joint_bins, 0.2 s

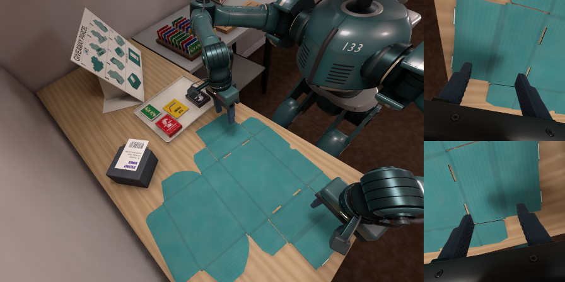R joints 104 33 -91 100 -76 90 -112, 447 -93 107, 1 8 -100, 0 -100 -8, 60. L joints 96 63 -82 100 99 -99 39, 451 311 97, 0 -8 -100, -1 -100 8, 60. Torso joints 244. Base. Camera 690 275 617, -24 -50 -83, -81 58 -12

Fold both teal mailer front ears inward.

129 133 129 159 129 123 154 139 127 146 129 163 133 131 145 140 132 128 128 128
